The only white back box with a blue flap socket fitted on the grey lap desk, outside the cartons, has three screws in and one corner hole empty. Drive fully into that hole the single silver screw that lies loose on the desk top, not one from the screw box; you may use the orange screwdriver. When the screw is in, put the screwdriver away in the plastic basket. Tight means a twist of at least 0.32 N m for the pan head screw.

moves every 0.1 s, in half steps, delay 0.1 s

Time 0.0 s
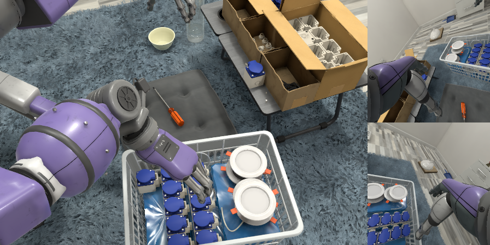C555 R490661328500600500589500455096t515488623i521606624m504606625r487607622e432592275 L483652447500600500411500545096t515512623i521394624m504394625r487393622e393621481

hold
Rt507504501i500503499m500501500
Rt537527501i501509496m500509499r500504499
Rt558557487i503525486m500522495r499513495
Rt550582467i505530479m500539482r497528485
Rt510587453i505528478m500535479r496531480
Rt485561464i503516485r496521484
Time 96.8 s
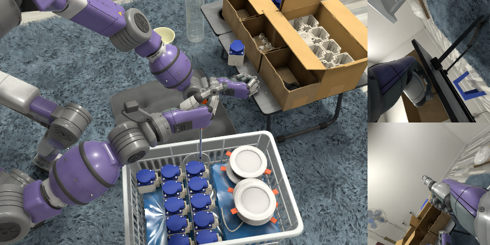C555 R506650379537500593593500463000t566595579i522543569m505543569r488540567e400670313 L549722449571502570430503571000t517464607i519447608m507456571r490459562e455659437

Lt500502500i500498500
Lt500503500i500497500
Lt500507500i499491500m500500502r500501502
Lt501504500r500501503
hold
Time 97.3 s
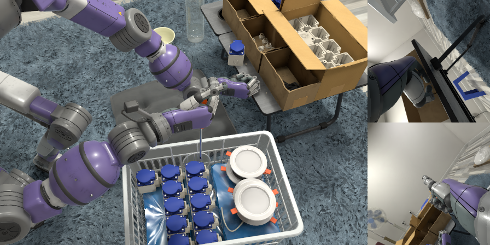C555 R506650379537500593593500463000t566595579i522543569m505543569r488540567e400670313 L549722449571502570430503571007t517469607i518440608m507456572r490460564e455659437

Lt500499500m499500502
Lr500500501
hold
hold
hold
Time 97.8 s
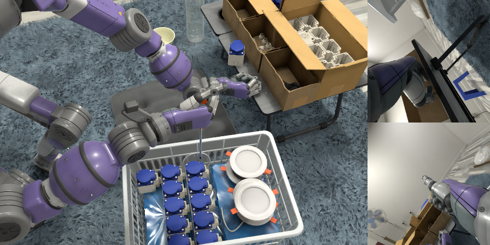C555 R506650379537500593593500463000t566595579i522543569m505543569r488540567e400670313 L549722449571502570430503571007t517468607i518438608m506456574r490460566e455659437

hold
hold
hold
hold
hold
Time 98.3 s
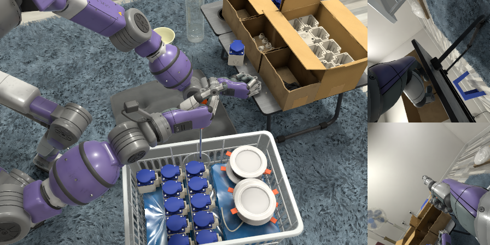C555 R506650379537500593593500463000t566595579i522543569m505543569r488540567e400670313 L549722449571502570430503571007t517468607i518438608m506456574r490460566e455659437

L496498499498498500500
L492494498494496499500
L490488498489490495500
L491482496483484494500
L493484496477480493500
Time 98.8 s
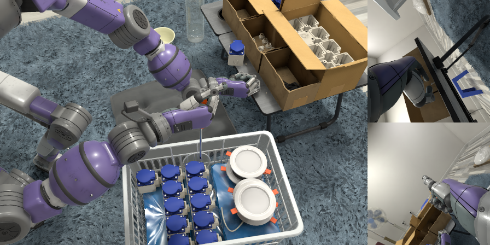C555 R506650379537500593593500463000t566595579i522543569m505543569r488540567e400670313 L547720448566506575425510566007t517468607i518438608m506456574r490460566e454658441

L495488497473476490500
L497492497473474490500e505504487
L497494497473474490500e507502487
L498494500473474490500
L498496500472474490500
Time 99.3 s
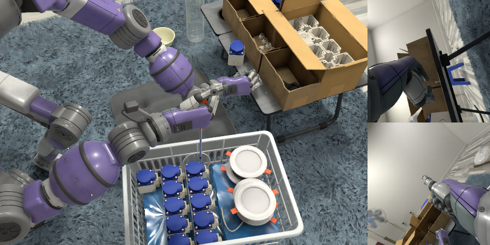C555 R506650379537500593593500463000t566595579i522543569m505543569r488540567e400671313 L546718448549521585415530542007t517468607i518438608m506456574r490460566e455658439

L498498500472474490500
L498498500473476490500
L496498499473476490500
L498498500473474492500
L498498500471474492500
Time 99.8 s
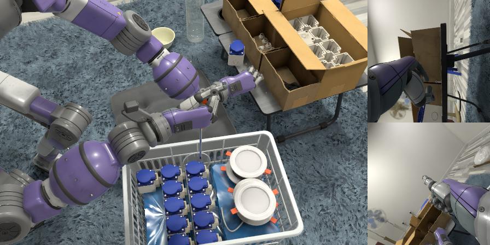C555 R506650379537500593593500463000t566595579i522543569m505543569r488540567e400671313 L544718448531540586411545512007t517468607i518438608m506456574r490460566e456660434

L498498500472474490500
L496498499473474490500
L498496500473474490500
L498498500473476490500
L498498502473476490500
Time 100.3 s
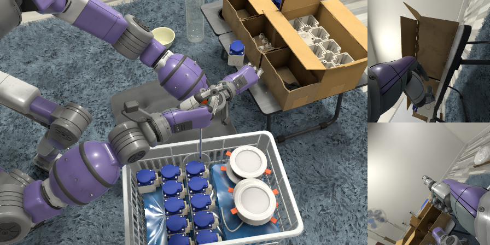C555 R506650379537500593593500463000t566595579i522543569m505543569r488540567e400671313 L543719448516559579417551479007t517468607i518438608m506456574r490460566e457660431

L500498502471474492500
L502498502471474492500
L502498502473474490500
L502498502473474490500
L502498502472474490500
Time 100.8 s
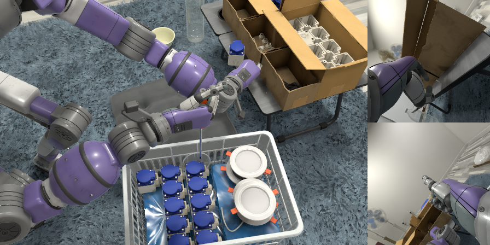C555 R506650379537500593593500463000t566595579i522543569m505543569r488540567e400671313 L543719448505577564430548448007t517468607i518438608m506456574r490460566e459659429

L501498504472474490500
L499500504473474492500
L500500502473476492500
L502498502472476490500
L503498503472474490500
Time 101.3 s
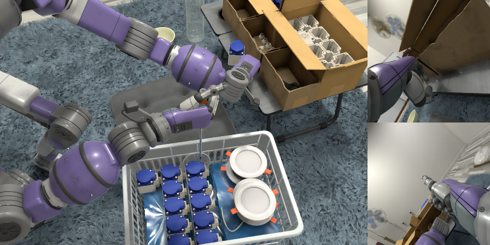C555 R506650379537500593593500463000t566595579i522543569m505543569r488540567e400671313 L543719448500591542449536422007t517468607i518438608m506456574r490460566e461658428

L505498503473474490500
L505500505473474490500
L505502505473476492500
L507502506471476492500
L509502506472474490500
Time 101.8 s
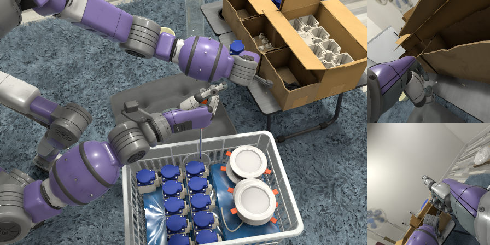C555 R506650379537500593593500463000t566595579i522543569m505543569r488540567e400671313 L544720448500598518471517406007t517468607i518438608m506456574r490460566e464656427

L511504506473474490500
L511504505475478492500
L509504506479482493500
L507506506487486495500
L505508503493492496500
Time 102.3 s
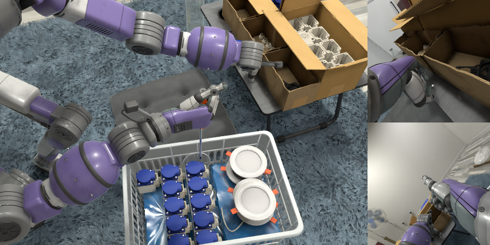C555 R506650379537500593593500463000t566595579i522543569m505543569r488540567e400671313 L547721449506600498491498400007t517468607i518438608m506456574r490460566e468652426

hold
L500502500498500500500
hold
hold
L500504502
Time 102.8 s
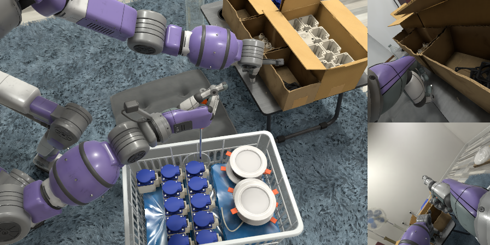C555 R506650379537500593593500463000t566595579i522543569m505543569r488540567e400671313 L547722449507600496492496400007t517468607i518438608m506456574r490460566e469652426

L502508502502498500500
L502510500
L502508498
L500506500
L500504500
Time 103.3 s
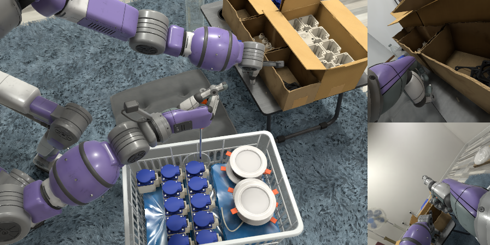C555 R506650379537500593593500463000t566595579i522543569m505543569r488540567e400671313 L547724449506600497493497400007t517468607i518438608m506456574r490460566e471650424

L500504500
hold
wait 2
L500498500
hold
hold
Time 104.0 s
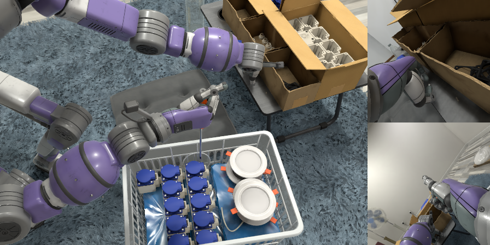C555 R506650379537500593593500463000t566595579i522543569m505543569r488540567e400671313 L547724449507600497493497400007t517468607i518438608m506456574r490460566e471650424

hold
Lt500495500i500505500
hold
Li500505500
Li501506499
Li501506499
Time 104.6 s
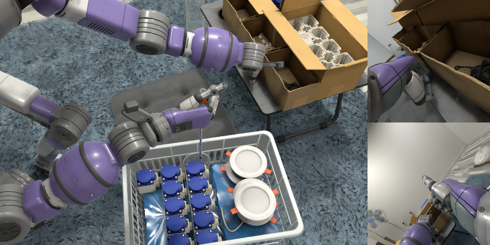C555 R506650379537500593593500463000t566595579i522543569m505543569r488540567e400671313 L547724449506600497493497400000t517464607i518443608m506456574r490460566e471650424

Lt500499499i501505499
Lt500498500i500504500
Lt501501499i500501500
Lt501500499i500501499m500500498r500500498
Lt500498499i500502499
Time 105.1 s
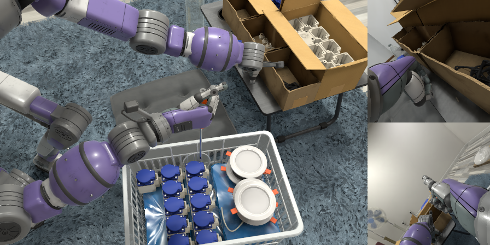C555 R506650379537500593593500463000t566595579i522543569m505543569r488540567e400671313 L547724449507600497493497400000t518464606i519447608m506456574r490460566e471650424

Lm500500497r500500497
hold
hold
L500500500501500496500
L500500500502500492500
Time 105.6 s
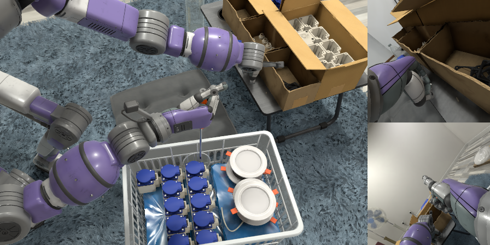C555 R506650379537500593593500463000t566595579i522543569m505543569r488540567e400671313 L548724449508600497493497400000t517463607i519448608m506456571r490460563e470651424

L498500500504500491500
L498500500505500489500
L498502500505500487500
L500502500503500486500
L500502500503500488500
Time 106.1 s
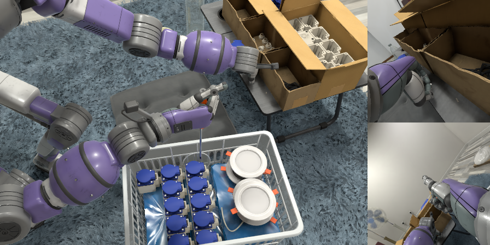C555 R506650379537500593593500463000t566595579i522543569m505543569r488540567e400671313 L548724449518598500493502400000t517463607i519448608m506456571r490460563e464656427

L498500500502500490500
hold
L500500500
hold
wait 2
L500502500
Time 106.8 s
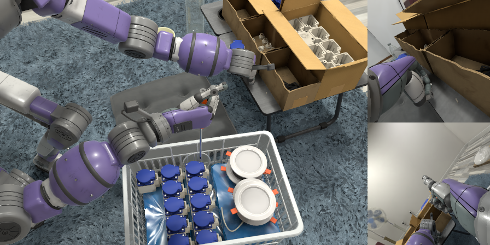C555 R506650379537500593593500463000t566595579i522543569m505543569r488540567e400671313 L548724449522597501493503400000t517463607i519448608m506456571r490460563e462657428

hold
L500502500
hold
hold
hold
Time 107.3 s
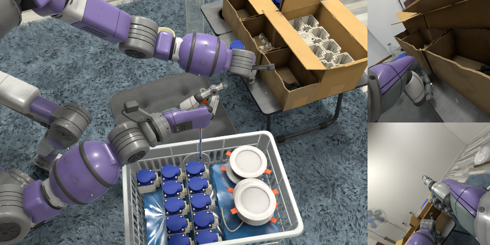C555 R506650379537500593593500463000t566595579i522543569m505543569r488540567e400671313 L548725449522597501493503400000t517463607i519448608m506456571r490460563e462657428

L498500500
hold
L496500501e498498508
hold
L498500502i500502499
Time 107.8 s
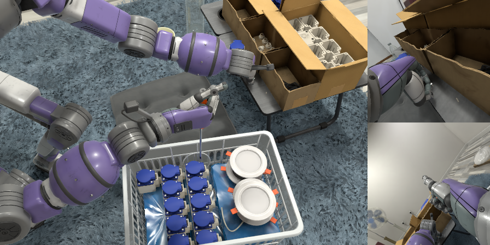C555 R506650379537500593593500463000t566595579i522543569m505543569r488540567e400670313 L547725449522597501493503400000t517462606i519448608m506456571r490460563e462657429

Lr500499500
hold
hold
Li500502499
hold
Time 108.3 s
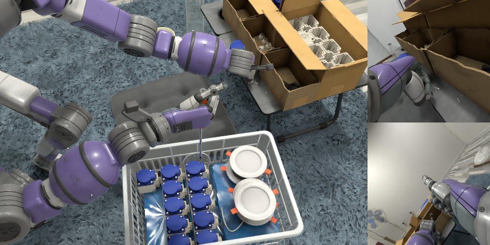C555 R506650379537500593593500463000t566595579i522543569m505543569r488540567e400670313 L547725449522597501493503400000t517462606i519449608m506456570r490459563e462657429

Lt500499499
hold
hold
hold
hold
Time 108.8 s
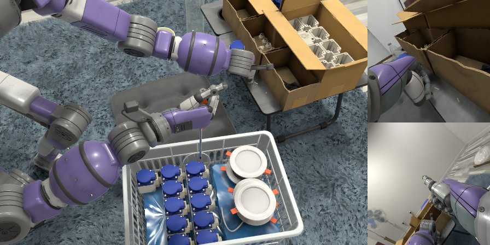C555 R506650379537500593593500463000t566595579i522543569m505543569r488540567e400670313 L547725449522597501493503400000t517462606i519449607m506456570r490459563e462657429

hold
hold
hold
hold
hold
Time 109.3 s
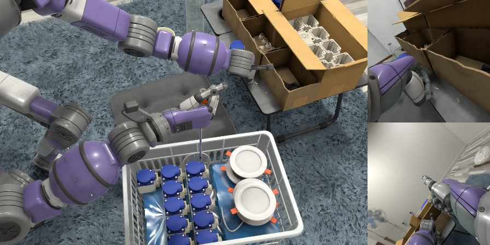C555 R506650379537500593593500463000t566595579i522543569m505543569r488540567e400670313 L547725449522597501493503400000t517462606i519449607m506456570r490459563e462657429

hold
hold
L503500497501496494500
L508498493499492487500
L513498488498488481500
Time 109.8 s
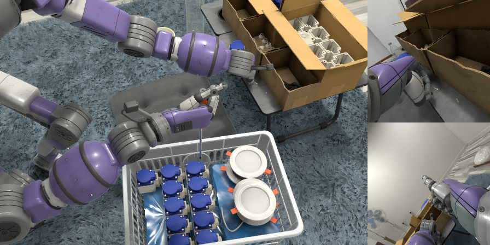C555 R506650379537500593593500463000t566595579i522543569m505543569r488540567e400670313 L548725448526597501495503400000t517462606i519449607m506456570r490459563e461657428

L519498488496486479500
L522500484498488481500
L519504486499492485500
L515508489500494492500
L510510494499496496500
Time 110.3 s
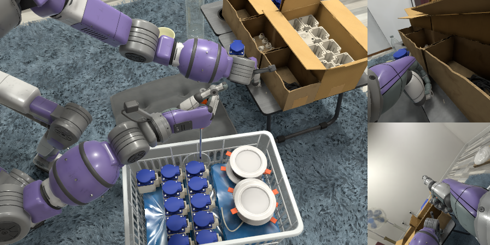C555 R506650379537500593593500463000t566595579i522543569m505543569r488540567e400670313 L553725445540592503505501400000t517462606i519449607m506456570r490459563e464657423

L503512497
L500512500
L500506500
hold
hold
